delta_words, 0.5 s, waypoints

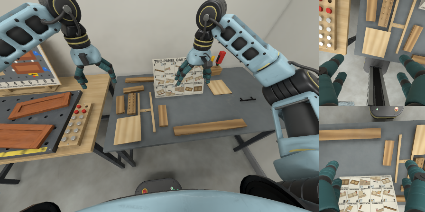R 145 292 386, 0 100 0, -99 0 -10, 112, tips 19 -66 131, 19 66 131, -19 66 131, -19 -66 131. L -243 271 352, -1 100 0, 95 1 32, 95, tips 19 55 131, 19 -56 131, -19 -56 131, -19 56 131. Base. Camera 664, 0 78 63, 100 0 0

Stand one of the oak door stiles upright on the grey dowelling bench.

R right 0 tipaway 0 L right 118 down 118 near 33 ccw 38 close 39t500480500i500529500m500529500r500471500 B500500500
